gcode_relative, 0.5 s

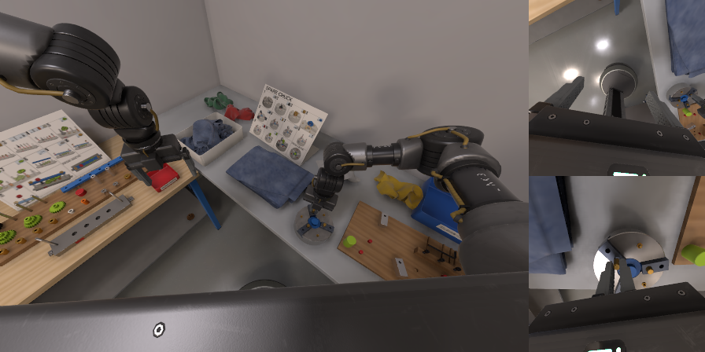R 436 -227 99, 0 0 -100, -49 -87 0, 11. L 431 238 369, 0 0 -100, 22 -97 0, 110. Base. Camera 124 -4 761, 60 -3 -80, -6 -100 0

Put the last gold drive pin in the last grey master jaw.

T1 G91 G1 X-1.0 Y-0.3 Z-4.3 A0.0 B0.0 C0.0 S0.0
